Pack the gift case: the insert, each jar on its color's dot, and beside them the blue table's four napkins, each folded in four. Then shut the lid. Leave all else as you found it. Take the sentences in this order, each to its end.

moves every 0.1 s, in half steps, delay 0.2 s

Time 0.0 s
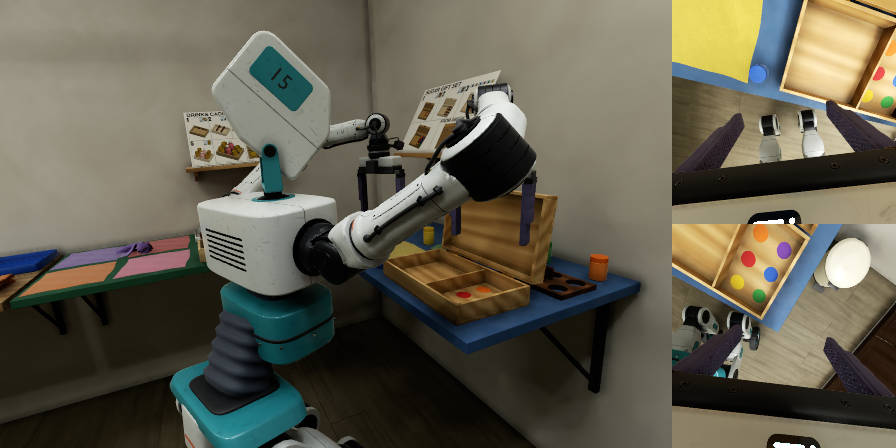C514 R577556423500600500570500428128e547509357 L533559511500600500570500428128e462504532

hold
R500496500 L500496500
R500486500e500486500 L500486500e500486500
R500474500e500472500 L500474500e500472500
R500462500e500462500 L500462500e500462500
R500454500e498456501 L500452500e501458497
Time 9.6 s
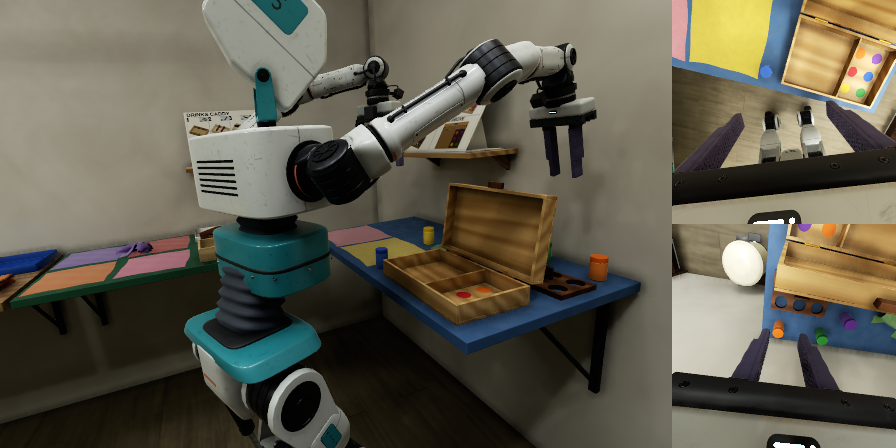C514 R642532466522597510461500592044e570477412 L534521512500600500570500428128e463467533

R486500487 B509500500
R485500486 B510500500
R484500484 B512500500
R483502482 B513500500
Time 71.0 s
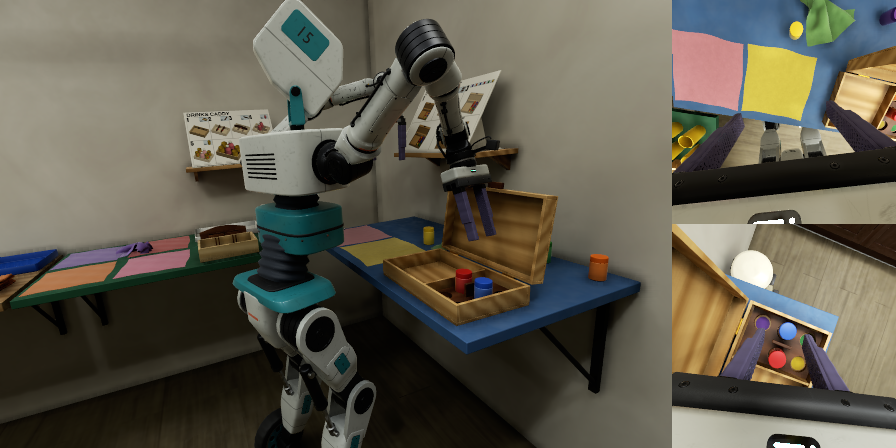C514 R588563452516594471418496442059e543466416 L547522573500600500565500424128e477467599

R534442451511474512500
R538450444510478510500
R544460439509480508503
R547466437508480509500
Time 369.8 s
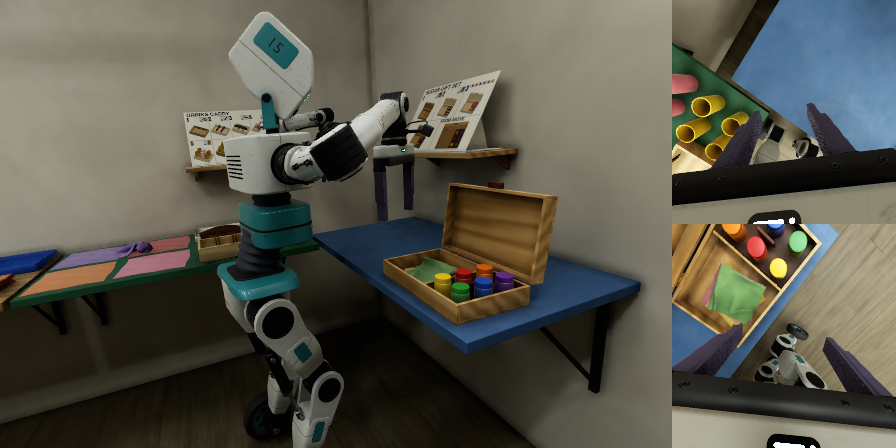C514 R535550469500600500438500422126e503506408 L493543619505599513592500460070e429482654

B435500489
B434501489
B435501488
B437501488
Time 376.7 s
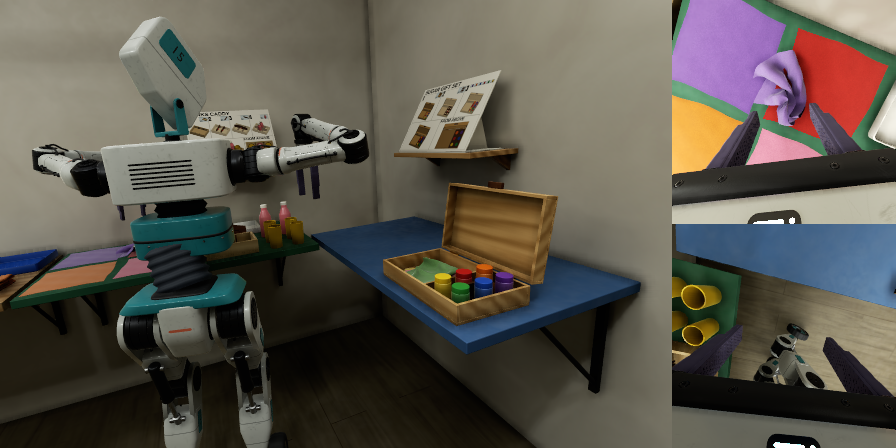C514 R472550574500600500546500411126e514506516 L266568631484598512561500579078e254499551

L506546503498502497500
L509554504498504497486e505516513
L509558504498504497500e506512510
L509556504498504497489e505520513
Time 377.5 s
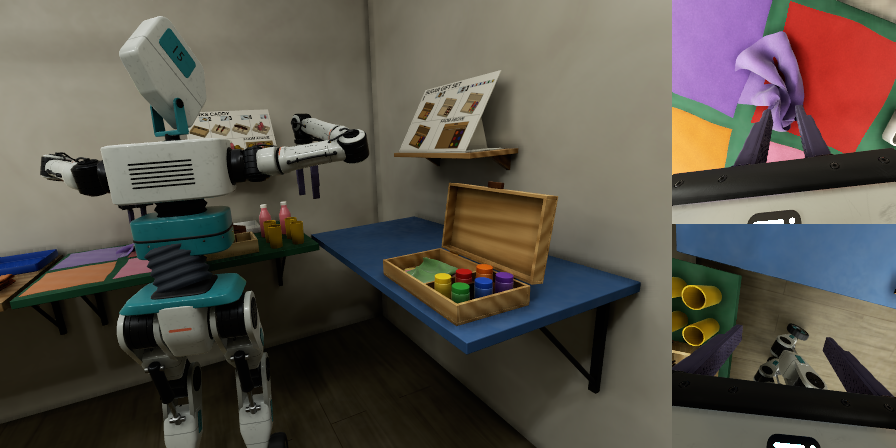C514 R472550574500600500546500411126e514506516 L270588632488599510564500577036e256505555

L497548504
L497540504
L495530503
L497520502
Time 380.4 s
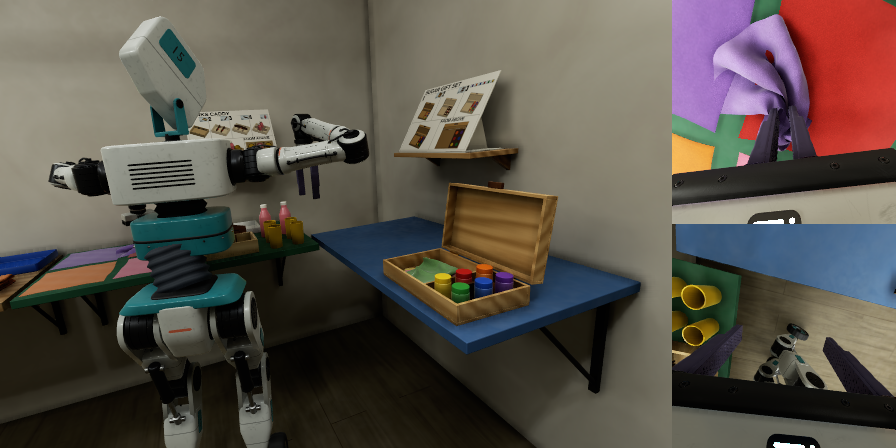C514 R472550574500600500546500411126e514506516 L269605633490599509565500576016e258513559

hold
hold
L500500500500500500495
L500500500500500500495
hold
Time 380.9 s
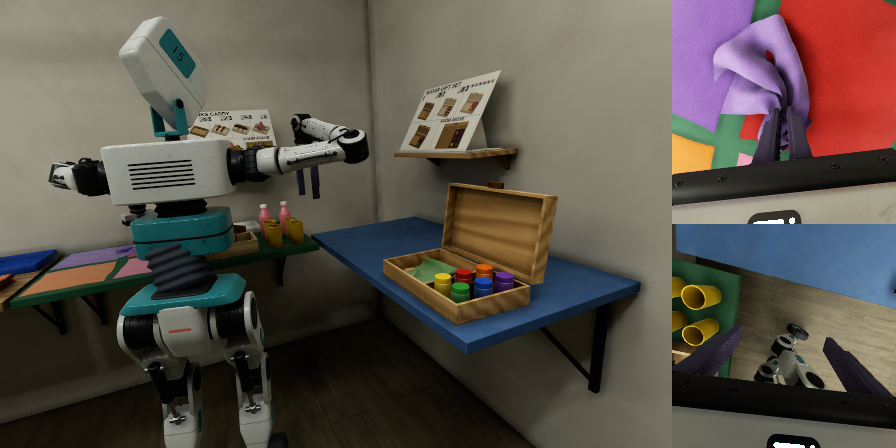C514 R472550574500600500546500411126e514506516 L269605633490599509565500576003e258513559

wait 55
L500496500
L500490500
L501484502
L500478500
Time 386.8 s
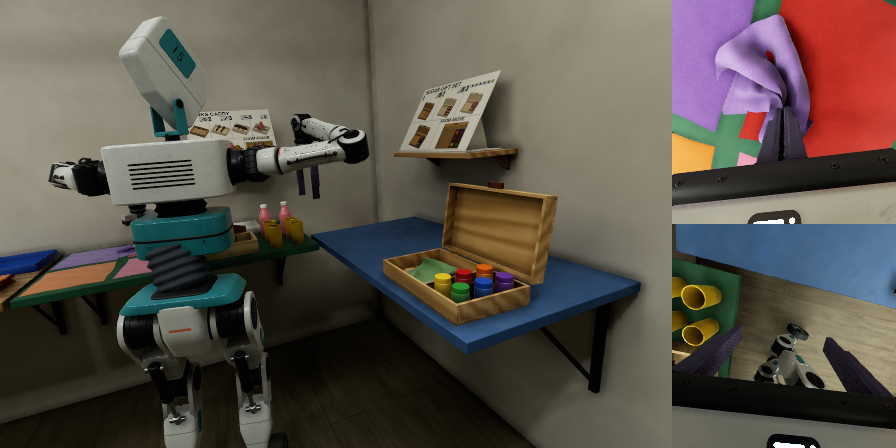C514 R472550574500600500546500411126e514506516 L269605633489599509565500576003e258513559

L500472500
L498468501
L498466501
L499466498
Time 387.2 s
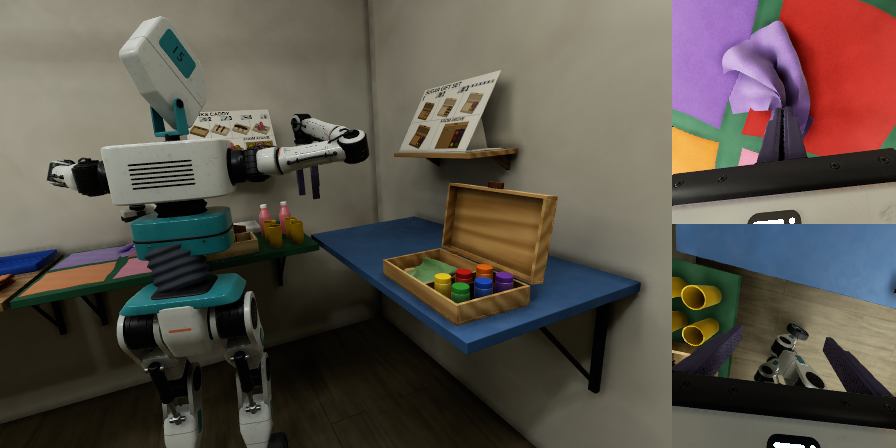C514 R472550574500600500546500411126e514506516 L269600633490599509565500576003e257511558

L500466500
L500466500
L500466500
L500468500
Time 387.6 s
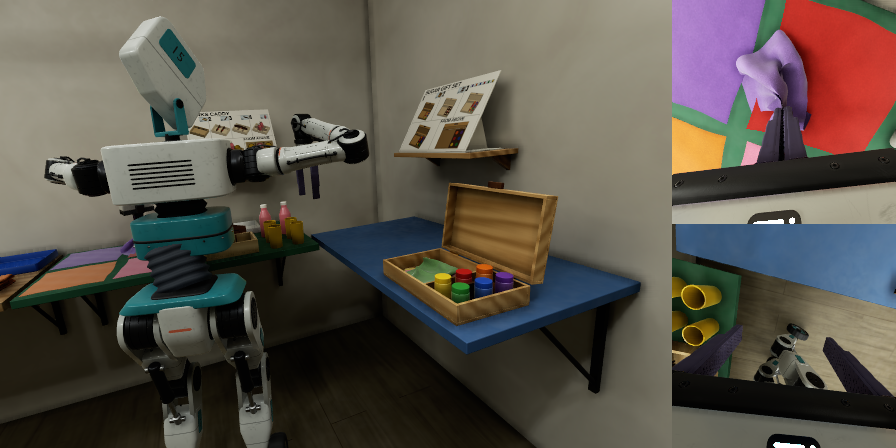C514 R472550574500600500546500411126e514506516 L269593633490599509565500576003e257508557

L500472500
L500476500
L500482500
L500488500
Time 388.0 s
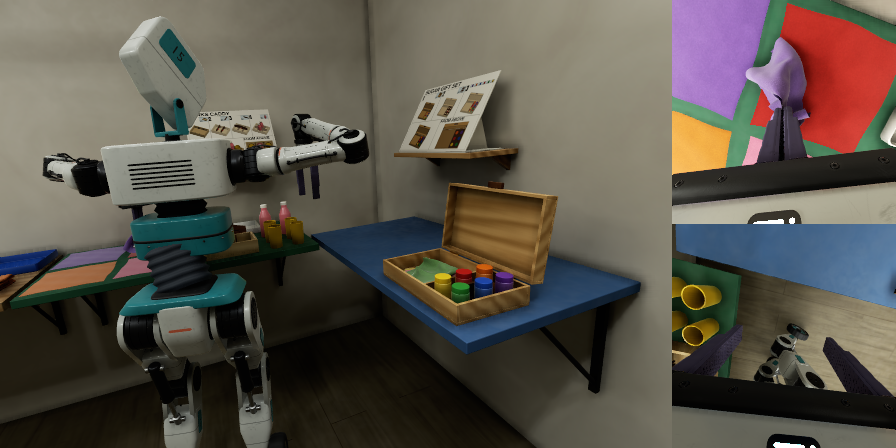C514 R472550574500600500546500411126e514506516 L269586633490599509565500576003e256506556

L500494500
hold
hold
hold
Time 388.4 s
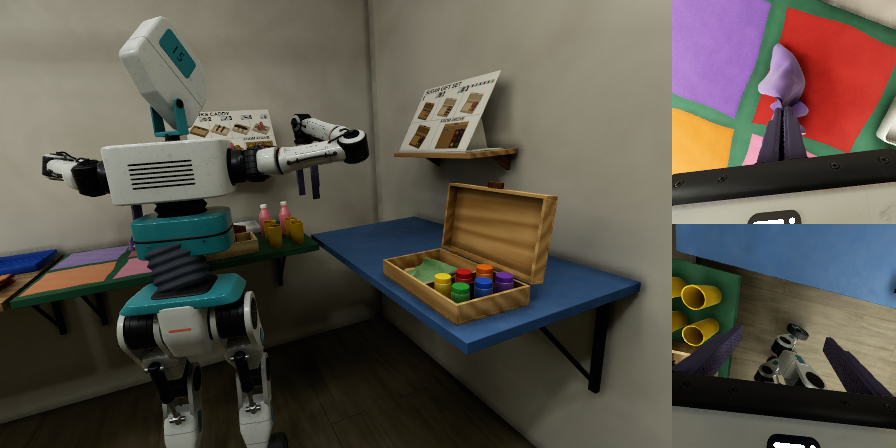C514 R472550574500600500546500411126e514506516 L269583633490599509565500576003e256505556

hold
hold
hold
hold
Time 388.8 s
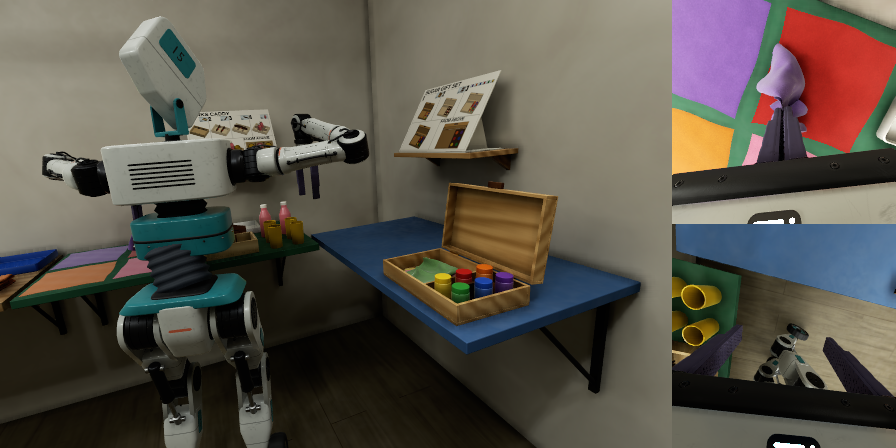C514 R472550574500600500546500411126e514506516 L269583633490599509565500576003e256505556

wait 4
L500488500
L500476500501500502500
L502464499504500503500e499478494
L501454497504500503500
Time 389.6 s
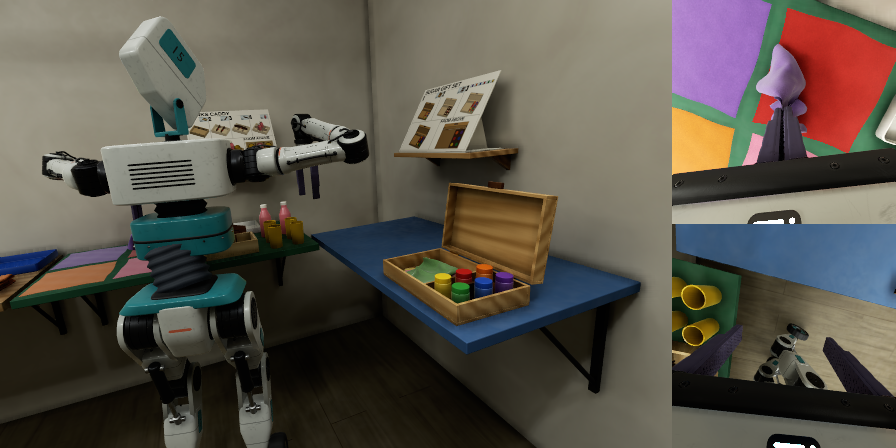C514 R472550574500600500546500411126e514506516 L269581634489599509565500576003e256504556

L501440497502500503500
L503430496502500503500
L503426498503500505500
L501428497503498505500
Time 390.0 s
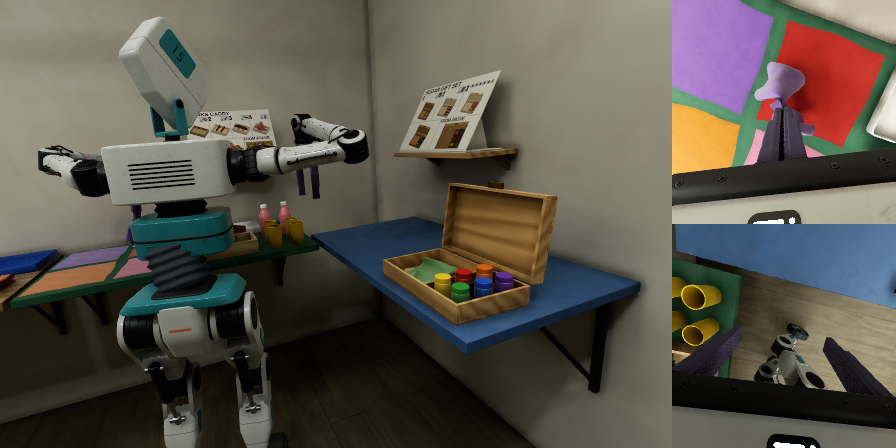C514 R472550574500600500546500411126e514506516 L269570633487599511565500576003e256499554

L504428495503500505500
L508430493503500505500
L513430490505500504500
L515432487506502506500
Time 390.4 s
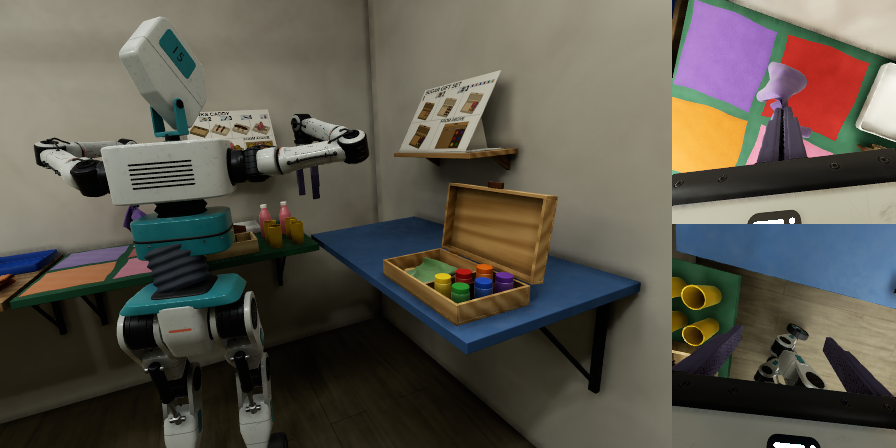C514 R472550574500600500546500411126e514506516 L270554632483598514565500576003e256494552

L519436485507504508500e503468485
L524438482507506508500
L531440478508506509500
L533442477508506509500
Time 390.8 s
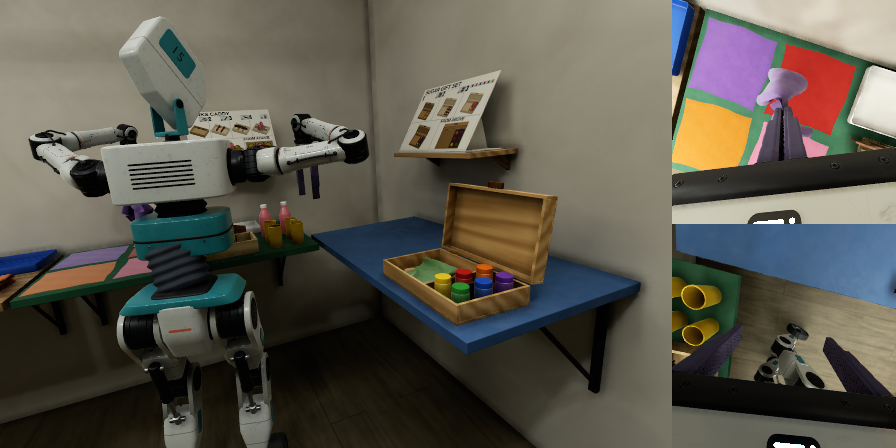C514 R472550574500600500546500411126e514506516 L274539629479596519566499575003e257488549

L535442476508506509500
L534442474508506509500
L536446475509506508500
L541450475508506507500
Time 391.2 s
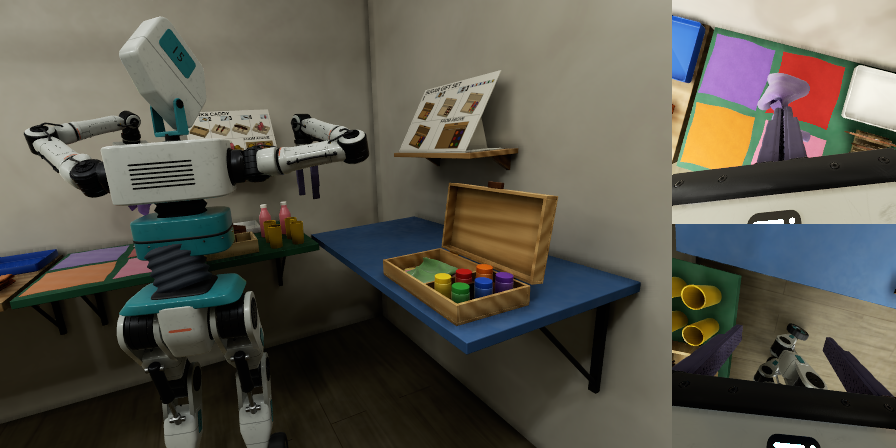C514 R472550574500600500546500411126e514506516 L281526624473592527570500571003e257482547

L545456475507508508500
L551460476507508508500e519468496
L555468476505510504500
L560474476502512503500
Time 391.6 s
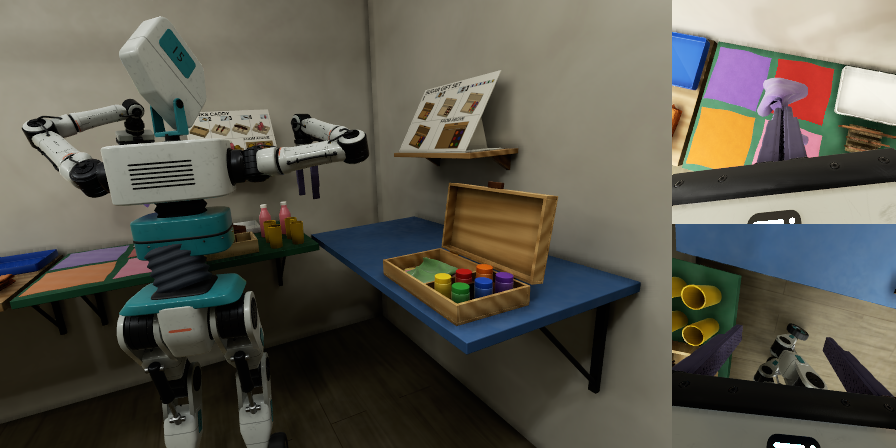C514 R472550574500600500546500411126e514506516 L291516619469589534574500567003e259477545

L562480476501510502500
L566484479503510501500
L568484478504512503500
L568486478504512503500
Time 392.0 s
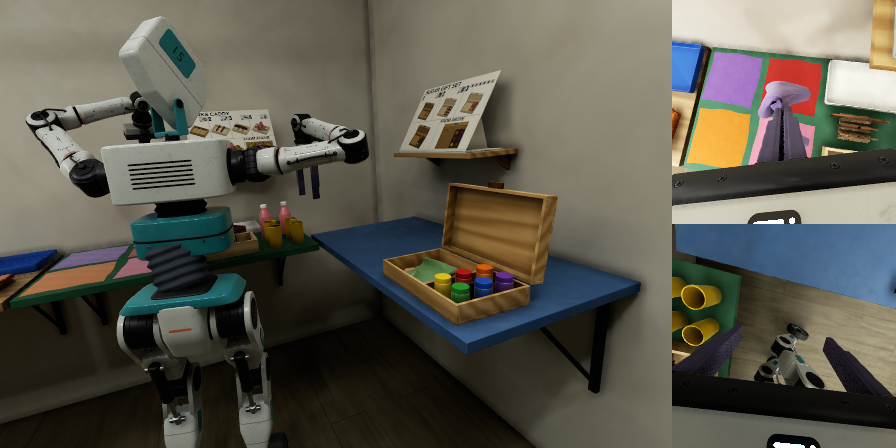C514 R472550574500600500546500411126e514506516 L304510613469587539579500562003e264471545

L560488480503510501500e528474505
L548492484501508502500e524478502
L537494488501506502500e520482498
L526496492500506500500e515484494
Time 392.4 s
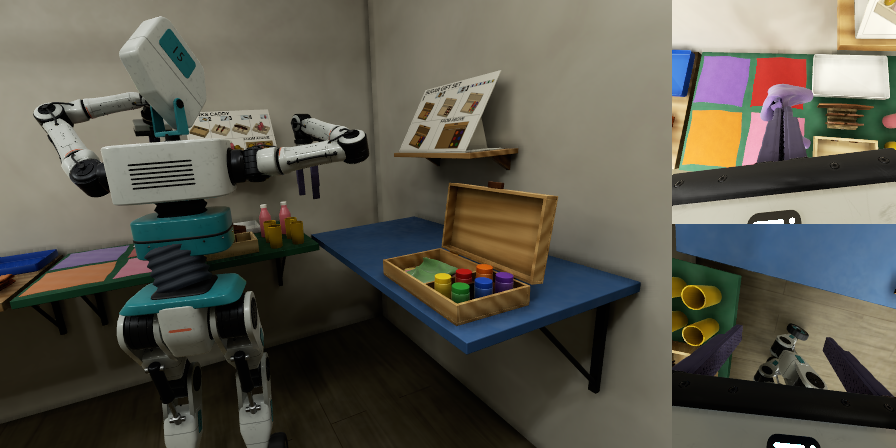C514 R472550574500600500546500411126e514506516 L318507609471585544583500555003e270466547

L514496497
hold
L500500500
hold
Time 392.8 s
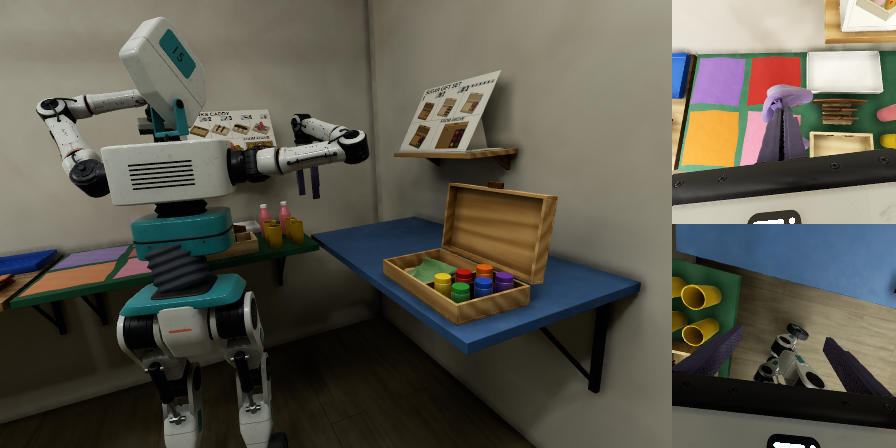C514 R472550574500600500546500411126e514506516 L322506607472585545585500552003e274462547

hold
hold
hold
hold
hold
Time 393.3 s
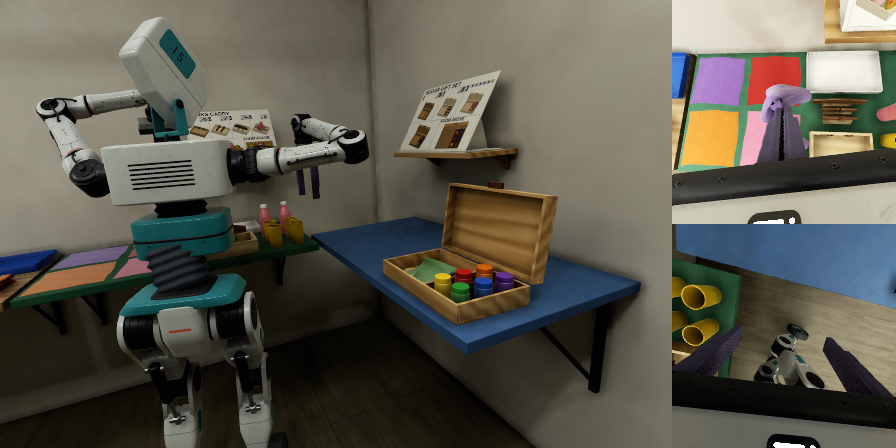C514 R472550574500600500546500411126e514506516 L322506607472585545585500552003e274462547

hold
hold
hold
hold
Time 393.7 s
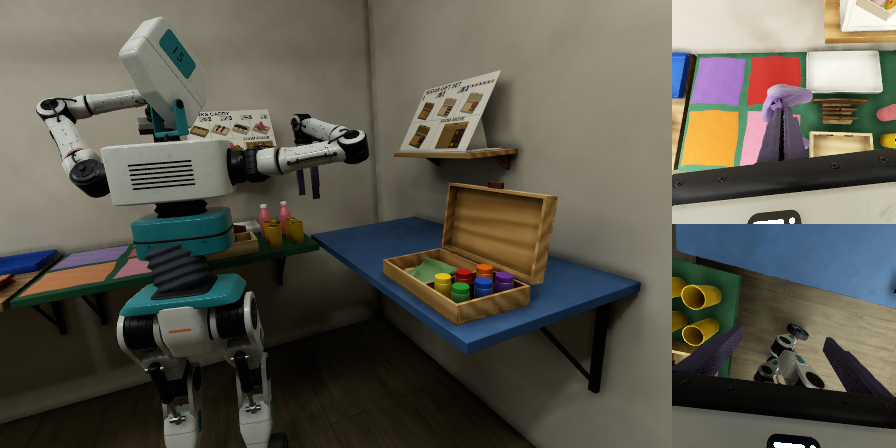C514 R472550574500600500546500411126e514506516 L322506607472585545585500552003e274462547

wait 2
B500500496
B499500488
B498500480
R502500499 B498500472
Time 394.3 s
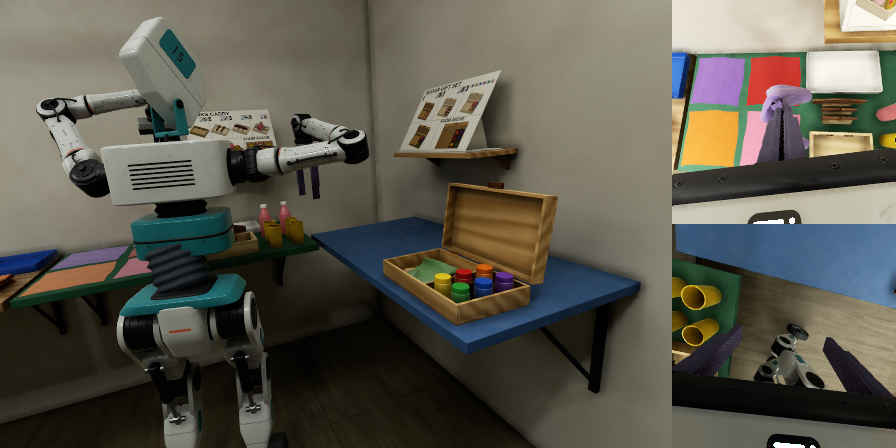C514 R472550573500600500546500411126e514506516 L323506608472585545585500552003e274462547

B497500464
L501500502 B497500457
R501500497 B496500450
B496500444
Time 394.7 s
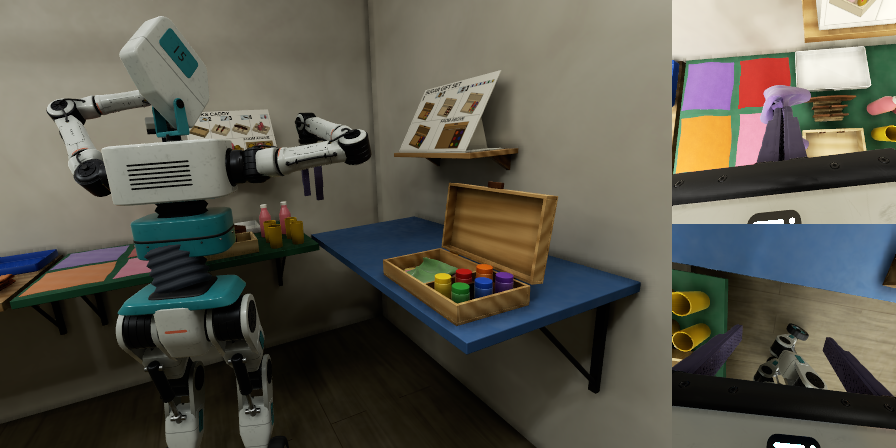C514 R478550564500600500539500408126e515506504 L331506611476585547589500545003e278462555

L502500499 B495500438
B495501433
B494501429
L500500500 B494500425
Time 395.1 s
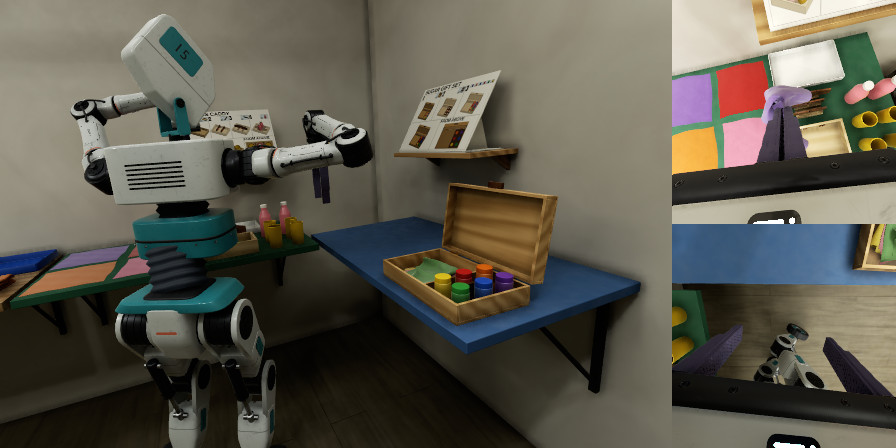C514 R487550545500600500523500403126e513506478 L350506616484585550596500529003e288462569

B494500422
B494501420
B494501418
R499500498 B494500418
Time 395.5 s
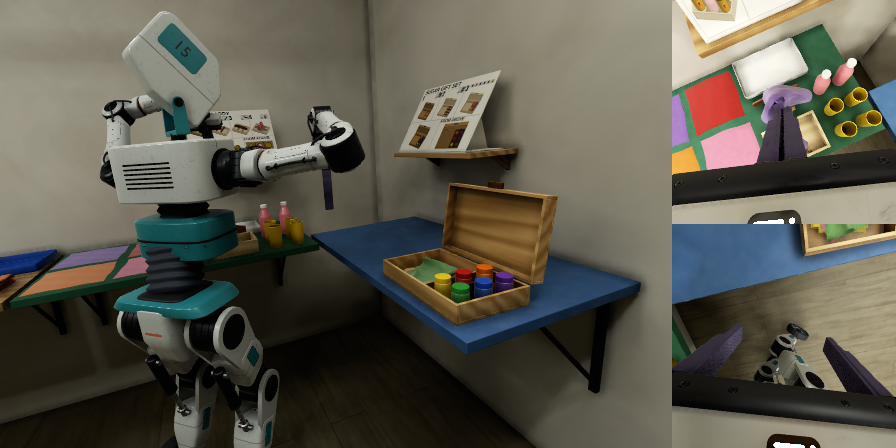C514 R493550517500600500500500400126e504506446 L377506617496585553600500507003e305462586

B494500419
B494500420
B494501421
B494501424
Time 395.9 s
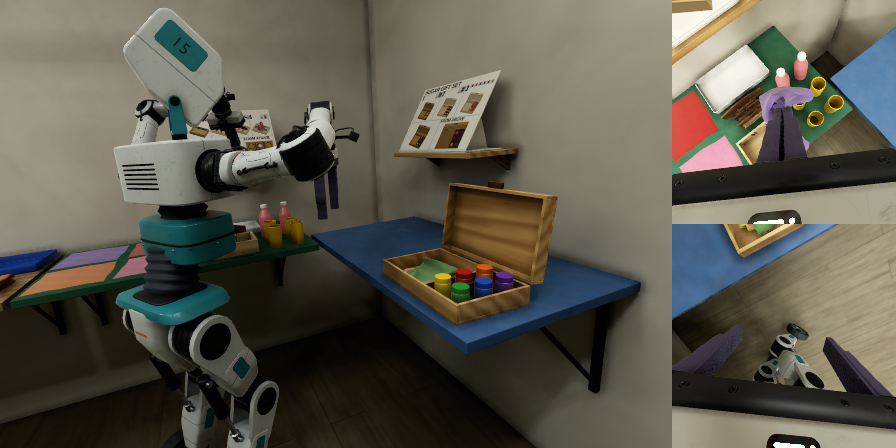C514 R493550485500600500475500403126e485506414 L405506611509585552598501482003e328462599

B494500428
B495500433
B495500438
B496500444
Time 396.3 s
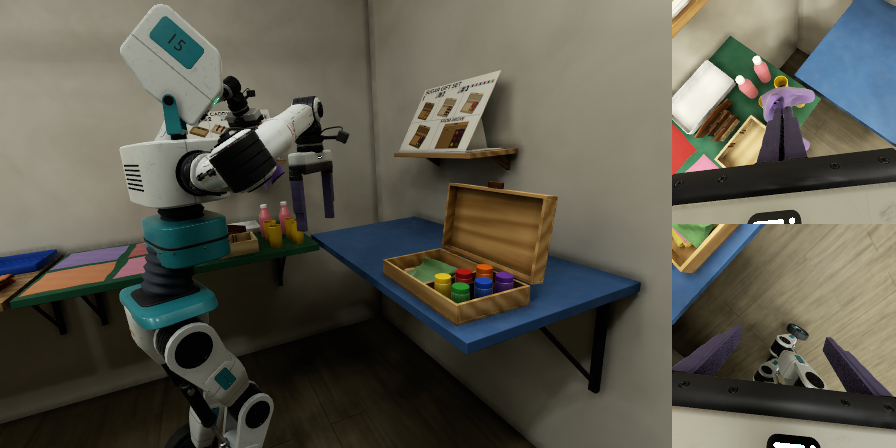C514 R485550457500600500453500412126e461506389 L429506600521585548592500460003e351462605

R501498502 B496500450
R501500502 B497501456
B497501463
L499500503 B498500472
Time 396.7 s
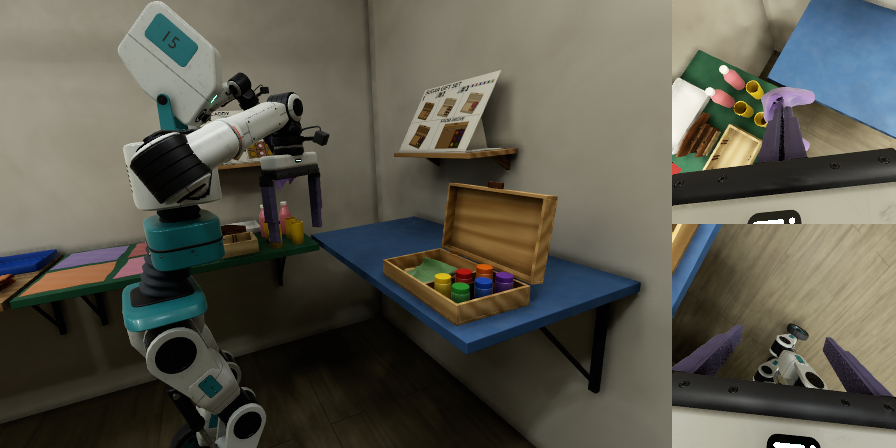C514 R475550437500600500439500421126e440506375 L445506588529585544583500444003e370462607

B498499480
R501500502 L498500501 B499500488
B501500495
B507500500
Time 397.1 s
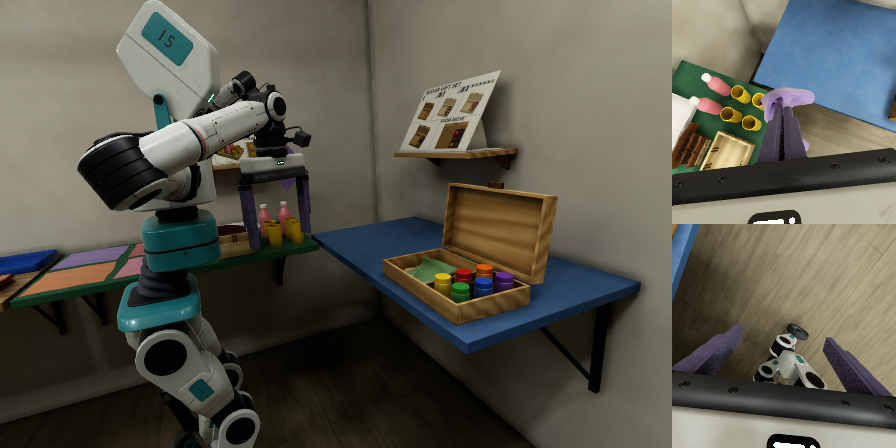C514 R469550428500600500432500427126e428506369 L452506580533585541578500437003e379462606

R503500501 B516500503
B527500505
B538500507
B547500508
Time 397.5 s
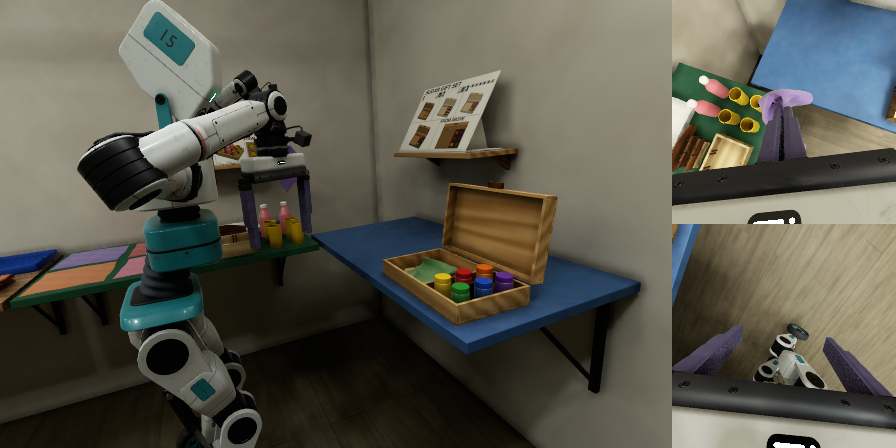C514 R471550429500600500431500427126e431506370 L454506581534585541577500436003e382462608

B554501509
B560501510
B564501511
B566500511
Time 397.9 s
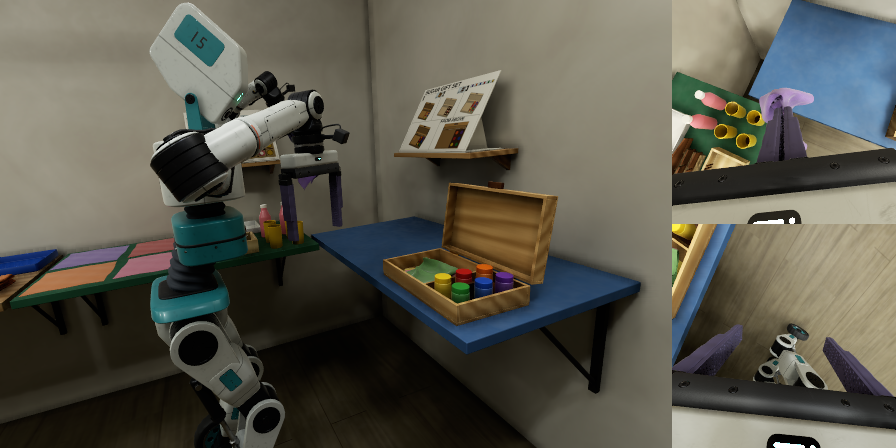C514 R491550440500600500433500426126e452506380 L470506592532585542579500438003e397462617

B565500511
B563501511
B560501511
B555501510
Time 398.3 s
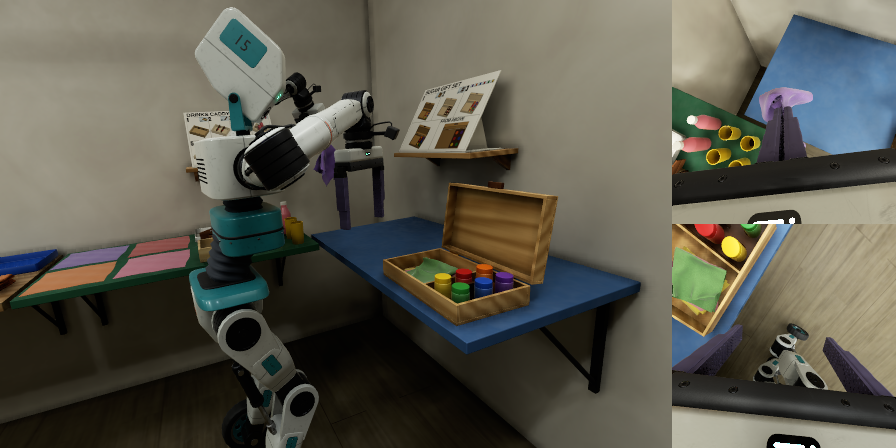C514 R518550456500600500435500424126e481506396 L493506608531585543581500441003e418462630

B548500508
B539500506
B529500505
B518500504
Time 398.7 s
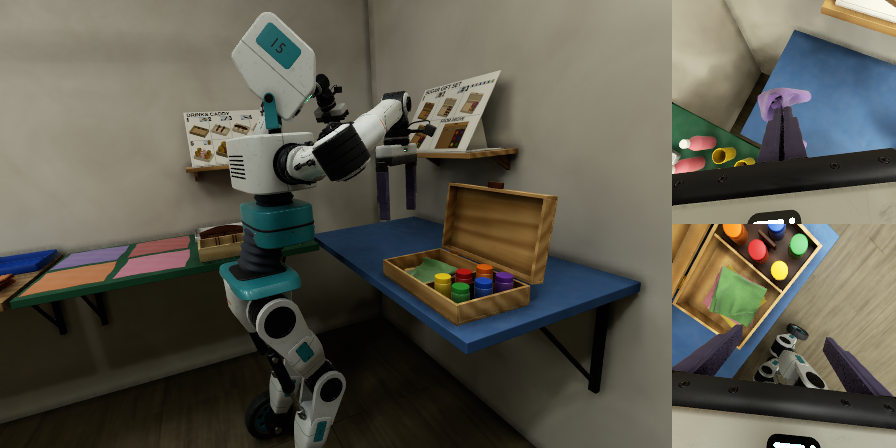C514 R541550472500600499438499422126e506506410 L511507623529585544582500443003e436462642

B508500502
hold
hold
hold
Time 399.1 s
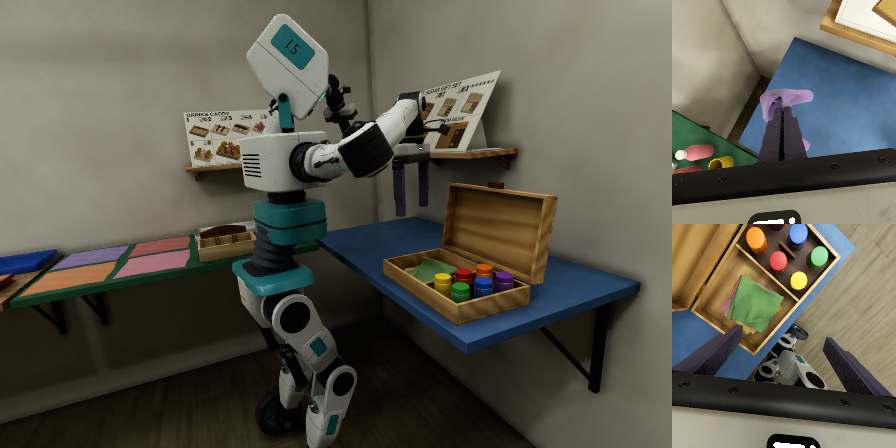C514 R550550478500600499439499421126e515506415 L518507628529585544583500444003e443462647

hold
hold
hold
hold
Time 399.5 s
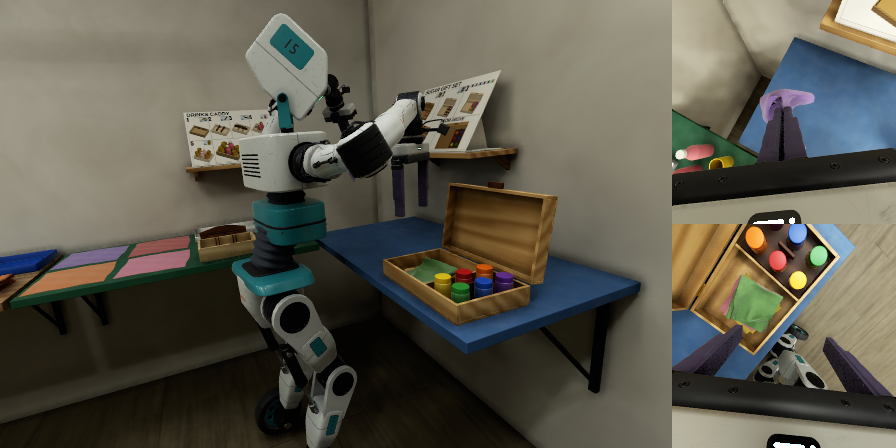C514 R549550477500600500439500421126e515506415 L518506628529585544583500444003e442462647

hold
hold
hold
hold
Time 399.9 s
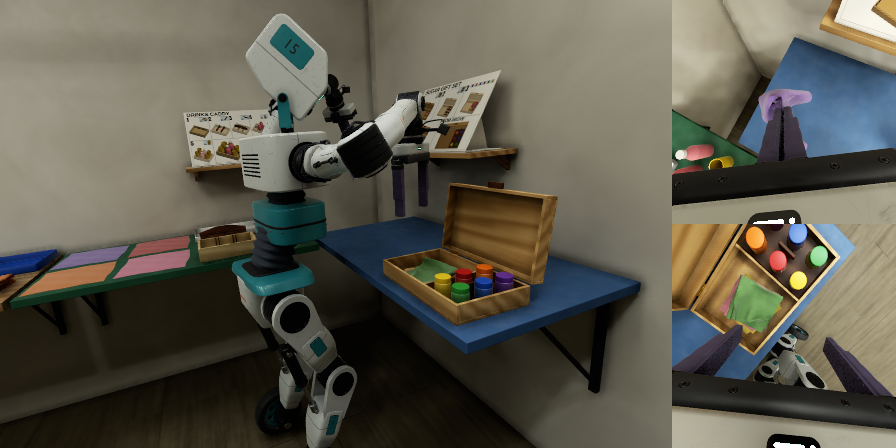C514 R549550477500600500439500421126e515506415 L518506628529585544583500444003e442462647

hold
hold
hold
hold
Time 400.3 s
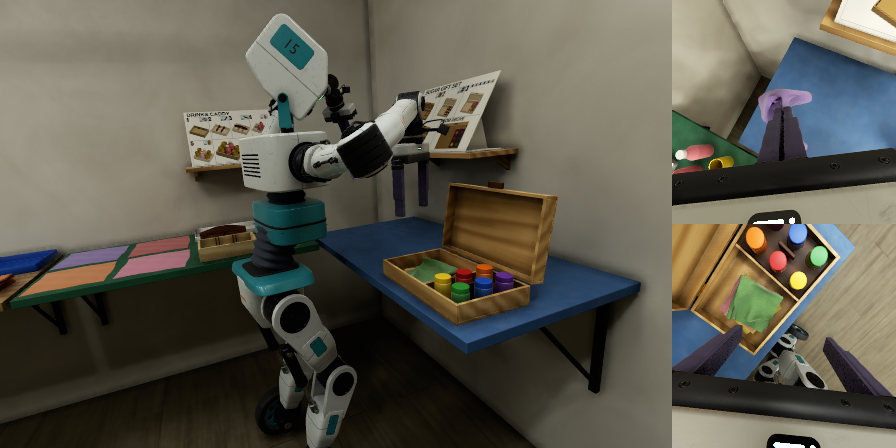C514 R549550477500600500439500421126e515506415 L518506628529585544583500444003e442462647

hold
hold
hold
hold
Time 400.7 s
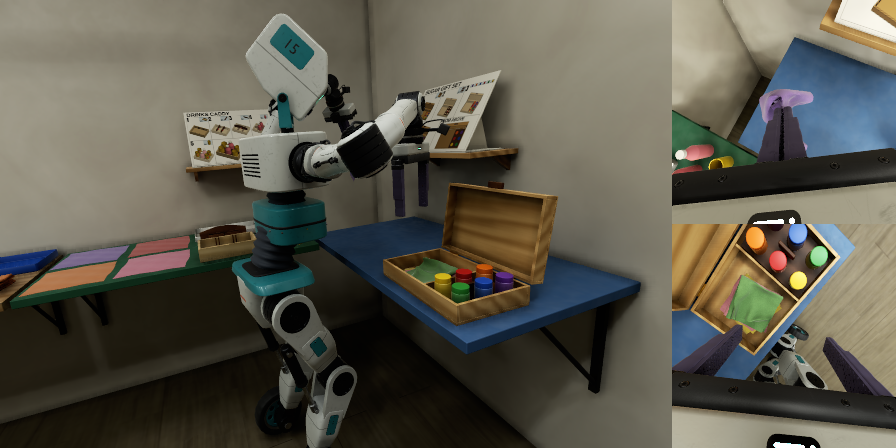C514 R549550477500600500439500421126e515506415 L518506628529585544583500444003e442462647

hold
hold
hold
hold
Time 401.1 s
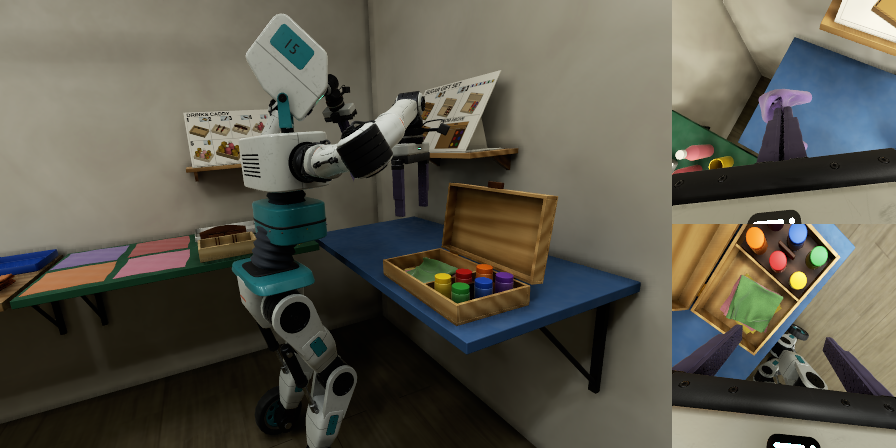C514 R549550477500600500439500421126e515506415 L518506628529585544583500444003e442462647

hold
R504504503500498500500 L505506493
R506508506500496500500 L510514485498498501500
R509512508500494500500 L518522479
R512514509500492500500 L523528471498496501500
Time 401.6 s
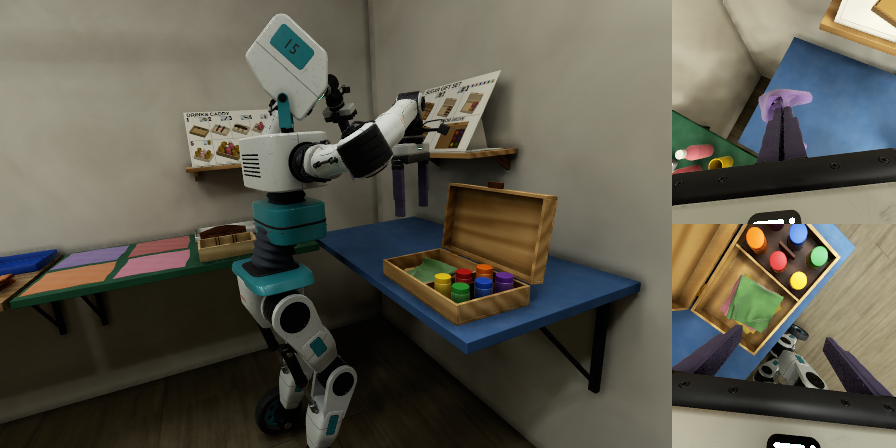C514 R550550478500600500439500421126e515506415 L518507627529585544583500444003e443462646

R516518512500490500500 L530536463497494502500
R520522514500490500500 L533540456497494502500
R521524518500490500500 L535544453497496502500
R520524519500488500500 L535544453496496500500
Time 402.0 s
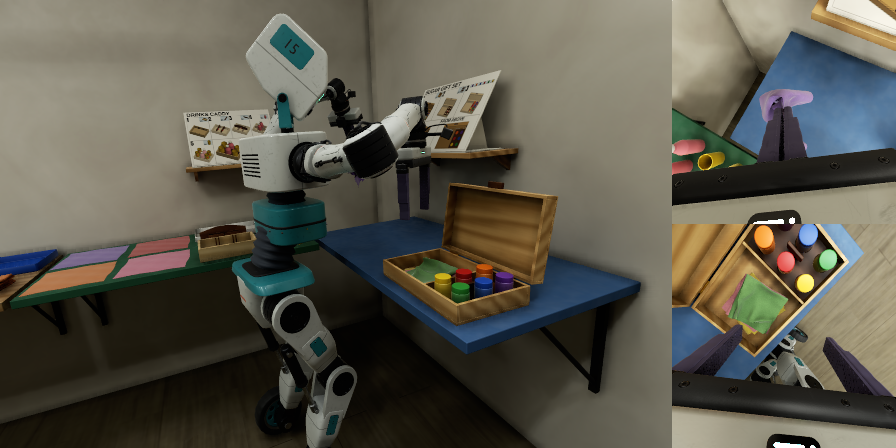C514 R552553480500600500444500417126e518507416 L523513621527586543585500447003e451462643

R519522517502488499500 L536544454496494500500e549502468
R520522516502488499500 L535544455497494502500
R519524517500488500500 L534544454497496502500
R518522520500488500500 L535544453496496500500
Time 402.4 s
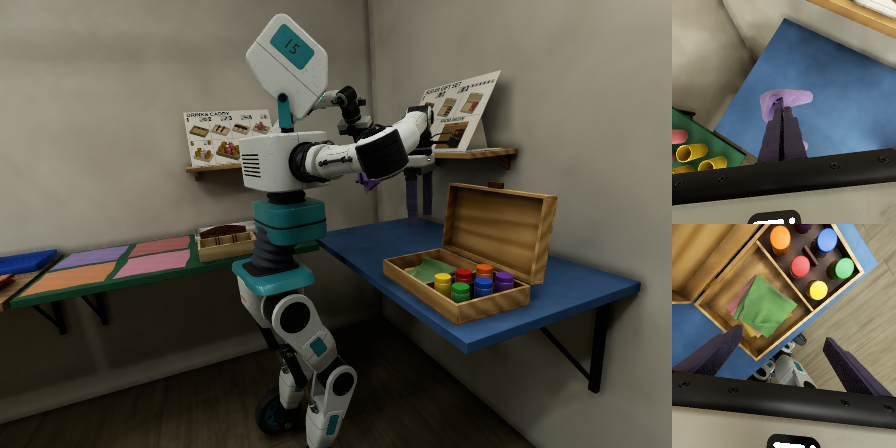C514 R557559484500600500451500413126e524508418 L531523611524588542587500451003e463462636

R516520521500488500500 L535544455496496500500
R512522521500488500479 L535544455496496500500
R510522522501490497500 L532546459497494502500
R509520525502492499460 L530550463
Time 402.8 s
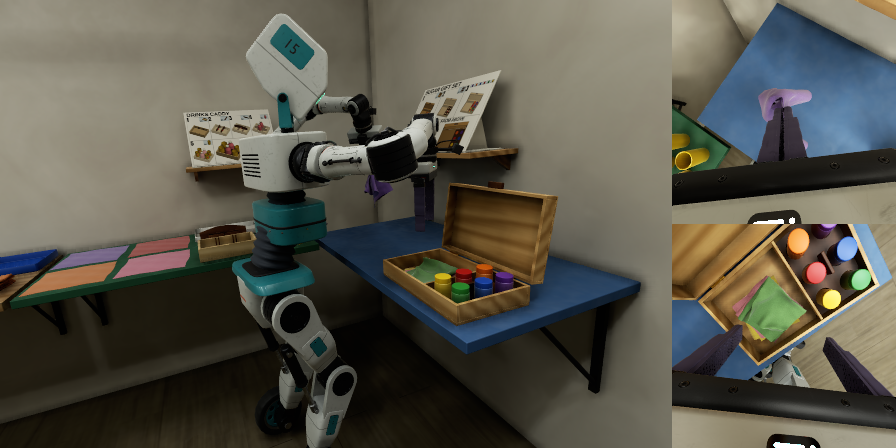C514 R560564488499600500460499409126e529511421 L538532601521589541589500454003e474465629

R508520526500492500466 L524556466497498499500
R504520528500492500467 L523562471
R502518529500492500500 L520564475e529524474
R502518529500494500485 L517564477
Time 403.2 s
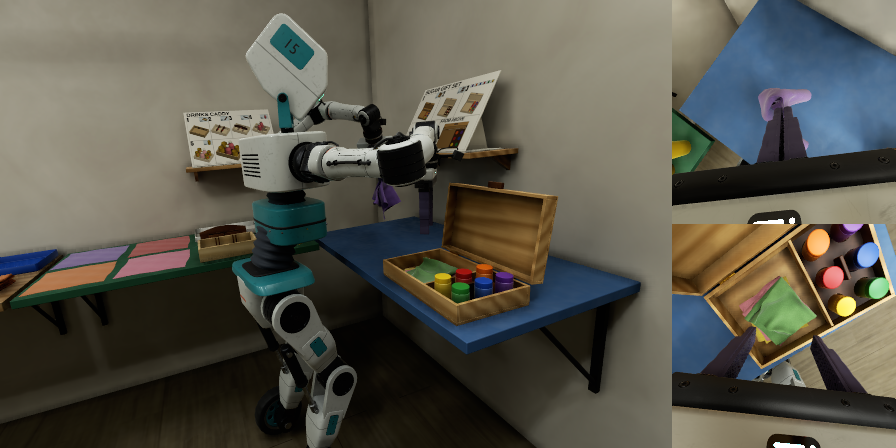C514 R562568493500600500466500406083e534514425 L545543592518590540590501457003e484471621

R502516524502494499500 L514556480
R503514521502494499493 L513548486
R502510515 L509534488
R501506511500498500500 L507524492
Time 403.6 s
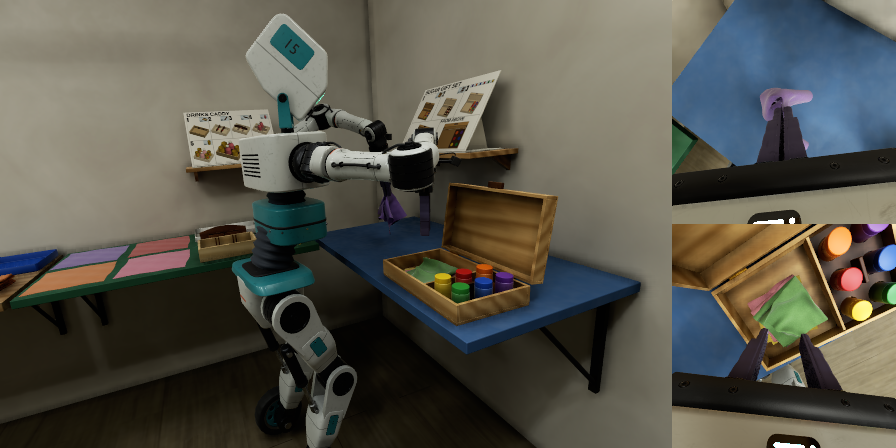C514 R563572499500600500471500404048e539517429 L549557587518590540591500458003e490477616

L503512496
hold
R500500500
L500500500
